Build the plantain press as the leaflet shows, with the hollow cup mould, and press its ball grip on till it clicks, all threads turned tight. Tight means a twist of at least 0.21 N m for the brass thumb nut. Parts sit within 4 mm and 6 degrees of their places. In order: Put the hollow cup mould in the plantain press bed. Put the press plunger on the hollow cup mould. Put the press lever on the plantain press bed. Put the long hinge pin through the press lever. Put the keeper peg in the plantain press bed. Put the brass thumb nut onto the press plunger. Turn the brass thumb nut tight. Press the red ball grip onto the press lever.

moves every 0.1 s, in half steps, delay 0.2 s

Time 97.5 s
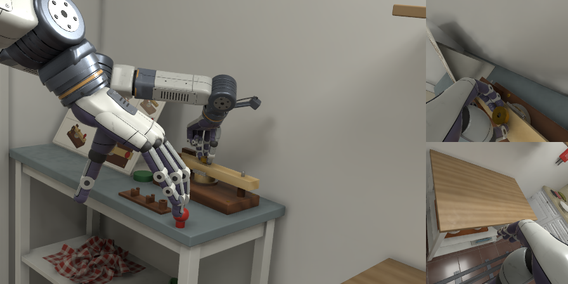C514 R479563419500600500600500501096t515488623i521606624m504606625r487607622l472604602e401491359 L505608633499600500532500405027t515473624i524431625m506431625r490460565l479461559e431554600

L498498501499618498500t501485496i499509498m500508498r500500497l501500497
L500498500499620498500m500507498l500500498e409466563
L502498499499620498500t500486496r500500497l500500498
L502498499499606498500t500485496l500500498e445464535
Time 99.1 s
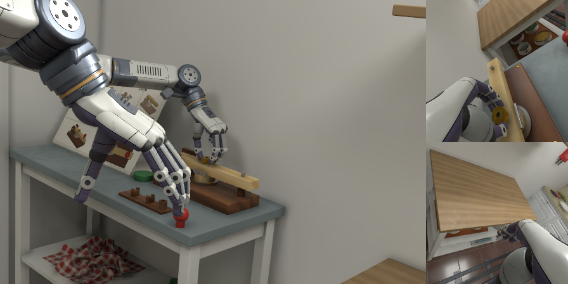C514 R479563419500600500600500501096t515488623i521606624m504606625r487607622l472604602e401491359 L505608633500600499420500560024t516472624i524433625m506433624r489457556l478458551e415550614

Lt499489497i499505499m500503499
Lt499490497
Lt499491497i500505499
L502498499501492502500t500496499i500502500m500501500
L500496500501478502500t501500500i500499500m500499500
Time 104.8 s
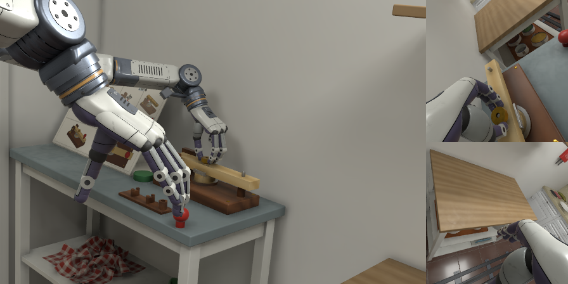C514 R479563419500600500600500501096t515488623i521606624m504606625r487607622l472604602e401491359 L504608633500600499421500562023t515471624i523433625m506433625r490457556l478458551e417550614

hold
L501496502
hold
hold
hold
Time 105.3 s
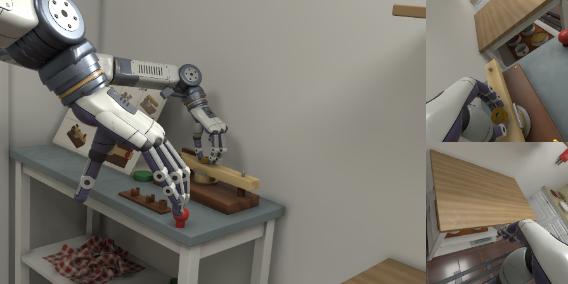C514 R479563419500600500600500501096t515488623i521606624m504606625r487607622l472604602e401491359 L505608633500600499421500561023t515471624i523433625m506433625r490457556l478458551e417550614

L500496500500488500500t500488497i500504499m500506498
L500496500500472500500t500496499i500502499m500502499
L500494500503450500500t500501500i500499500m500499500e439490537
L500496500502432499500t501503500i499497500m500497500
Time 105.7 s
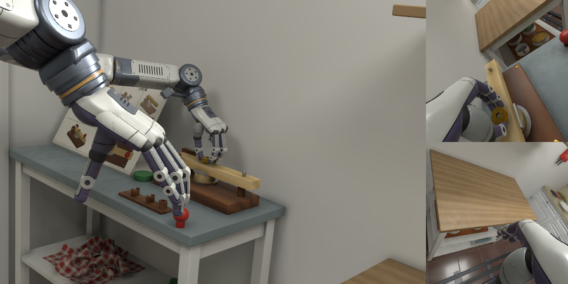C514 R479563419500600500600500501096t515488623i521606624m504606625r487607622l472604602e401491359 L505608633500600499419500559024t515471624i524433625m506433625r490457556l478458551e416550614

L499496498499424498500t501504500i500496500m500496500
L500500500499426498500i500497500
L501502502500426500500
L503502500500428500500t500502500m500501500r500501501l500501501e488500505
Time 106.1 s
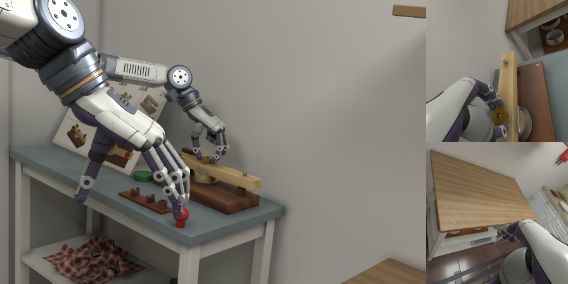C514 R479563419500600500600500501096t515488623i521606624m504606625r487607622l472604602e401491359 L505607633500600500402500519030t515474624i523430625m506429625r490457556l478458551e404547621

L502500499500424500500r500501502l501502503
L500500500500416500500r500502506l501502505
L501498502500412500500r500501504
L501500502500402500500t500501500
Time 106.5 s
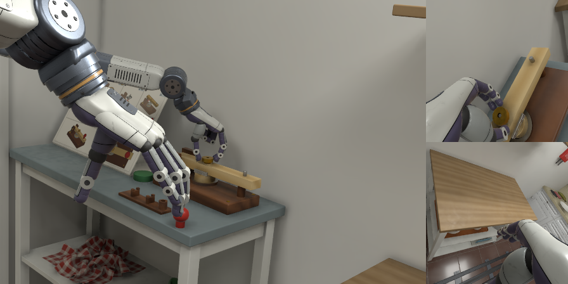C514 R479563419500600500600500501096t515488623i521606624m504606625r487607622l472604602e401491359 L505608633499600500406499467034t515477624i524429625m506428625r490458557l478460552e400546623

L501502502500390500500m500499500r500500502l500500502
L501502502501380502500
L500500500501380502500r500500502l500500502
L499500498500388503500r500500502l500500502
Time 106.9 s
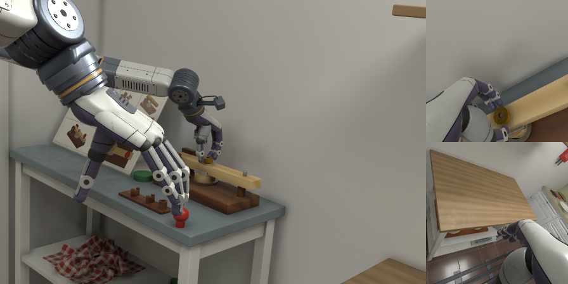C514 R479563419500600500600500501096t515488623i521606624m504606625r487607622l472604602e401491359 L505607634501600499450500413034t515478624i524429625m506429625r490459561l479461556e409551618

L497502497500400503500r500500502
L497502497500416503500r500500502
L497500497500452503500l501500501
Lr500501501
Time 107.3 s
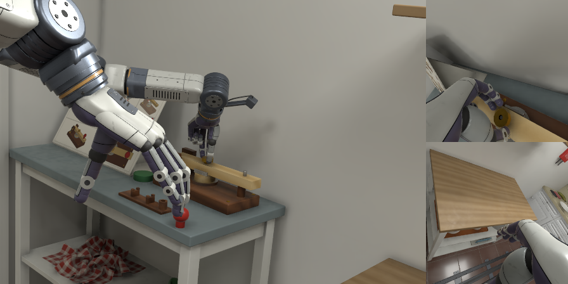C514 R479563419500600500600500501096t515488623i521606624m504606625r487607622l472604602e401491359 L505607634501600500528499404035t515479624i524429625m506428625r490459564l478461559e428555603

hold
hold
hold
L502502499
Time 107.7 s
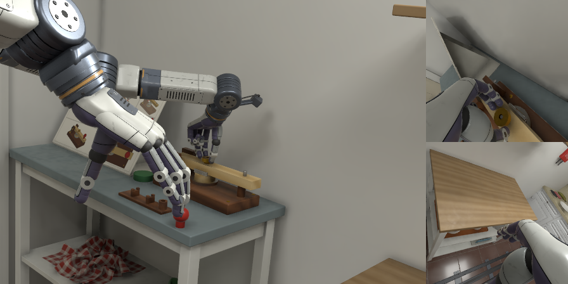C514 R479563419500600500600500501096t515488623i521606624m504606625r487607622l472604602e401491359 L505607634500600500547500412035t515478624i524429625m506428625r490460566l479461560e435553597

L500504497
hold
hold
hold
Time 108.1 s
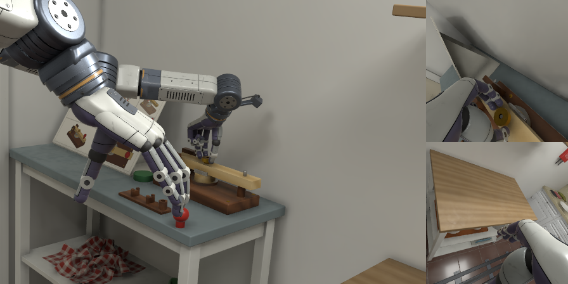C514 R479563419500600500600500501096t515488623i521606624m504606625r487607622l472604602e401491359 L505608634500600500547500412035t515478624i524429625m506428625r490460566l479461560e435553597

hold
L503502500500504500500t500498500i500501500m500502500
L503502500500508500500t500491500i500508500m500509500
L500502500500514500500t500495499i500501500m500502499l500500499
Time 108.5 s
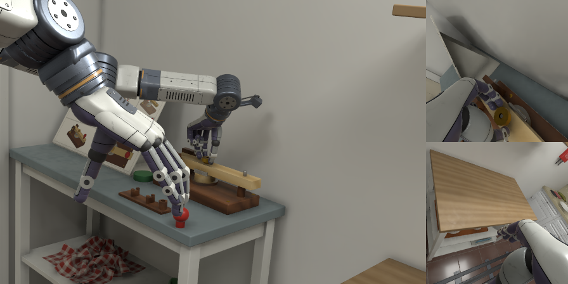C514 R479563419500600500600500501096t515488623i521606624m504606625r487607622l472604602e401491359 L505608634500600500547500412035t515478624i524429625m506428625r490460566l479461560e435554597

L500500500500524500500t500497500i500502500m500503500l499500500
L498500501500556500500t500497500m500502500e444504554
L498500501500588500500t500490498i499506499m500506499r500499498l500500499
L497500500500610500500t501483495i499508498m499508497r500500497l501499497
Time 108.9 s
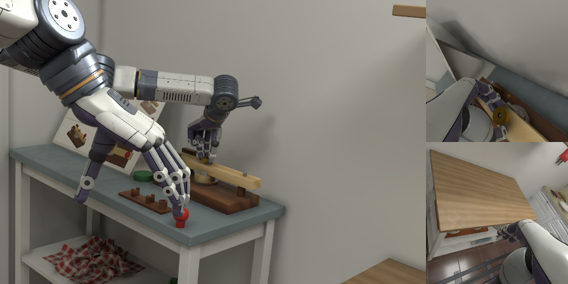C514 R479563419500600500600500501096t515488623i521606624m504606625r487607622l472604602e401491359 L505608634500600500537500407028t515474624i524431625m506432625r490460566l479461559e432555599

L497500500499616498500t500482494i499508498m499508497r500500497
L497500500497620500500t500482495i499508498m500509497r500500497l501499497e406468566
L500500500498620501500r500500497
L500498500499606498500r500500497l500500498e444464536
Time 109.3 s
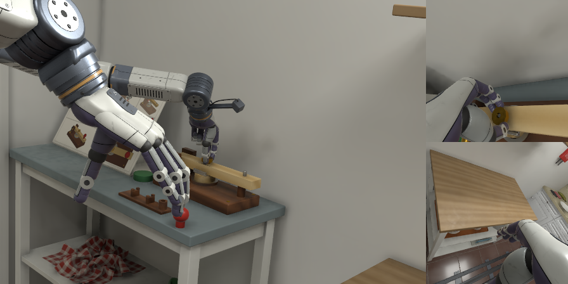C514 R479563419500600500600500501096t515488623i521606624m504606625r487607622l472604602e401491359 L505608633500600500467500406023t516472624i524434625m506434625r490460563l479460557e413554614

L500498500497590497500t499483495r500500497l500500498
L500498500499580498500
L502498499499576498500r500499498l500499498
L502498499499574498500
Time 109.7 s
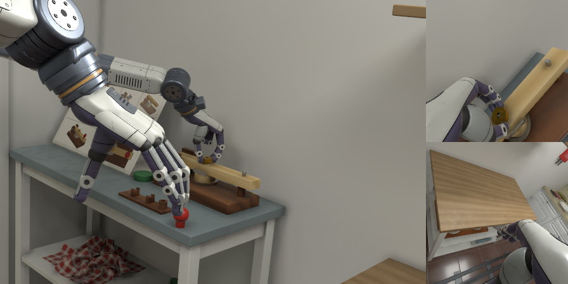C514 R479563419500600500600500501096t515488623i521606624m504606625r487607622l472604602e401491359 L505608633499600500410499456023t516472624i524434625m506434625r490460559l479460554e401547622

L500498500499574498500
L500500500499574498500r499499499l500499498
L500500500500578500500
L500500500500584500500
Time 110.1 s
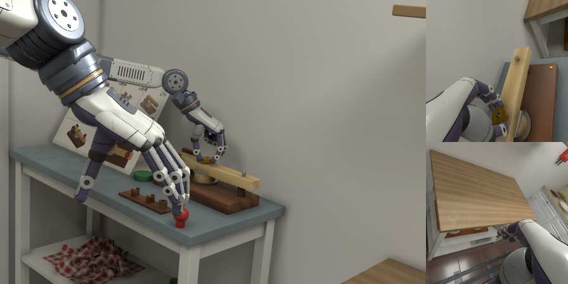C514 R479563419500600500600500501096t515488623i521606624m504606625r487607622l472604602e401491359 L505608633499600500400499509023t516472624i524434625m506433625r490459558l478459552e402548622

L500500497500566500500m499510496r500499499
L500498497500532500500
hold
hold
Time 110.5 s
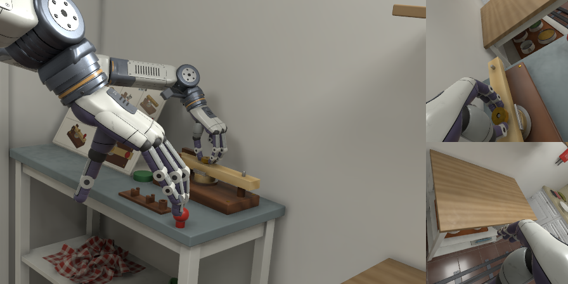C514 R479563419500600500600500501096t515488623i521606624m504606625r487607622l472604602e401491359 L505608633500600500419500558023t516472624i524434625m506434625r490458556l478458551e415550614

hold
hold
hold
L500496500
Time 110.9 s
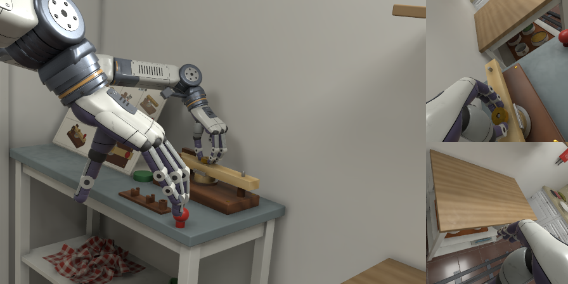C514 R479563419500600500600500501096t515488623i521606624m504606625r487607622l472604602e401491359 L505608633499600500421500561023t516472624i523434625m506434625r490458556l478458551e417550614

hold
hold
L501496502500488500500t499488497i499505499m500507498
L501496502500472500500t500497499i500501499m500502499
L498496501502450499500t500501500i500499500m500499500e441492538
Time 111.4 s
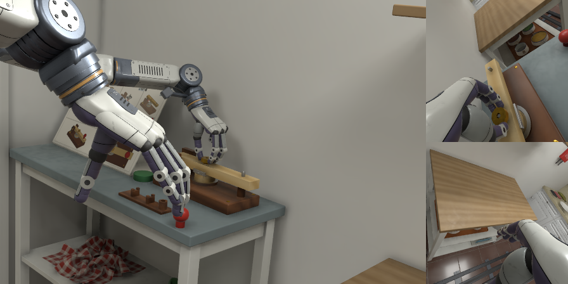C514 R479563419500600500600500501096t515488623i521606624m504606625r487607622l472604602e401491359 L505608633499600500421499561023t516472624i523434625m506434625r490458556l478458551e417550614

L498496501502432499500t501503500i500496500m500497500
L497496500499426498500t501504500i500495501m500496500
L499498498499426498500i500497500
L500502497500426500500
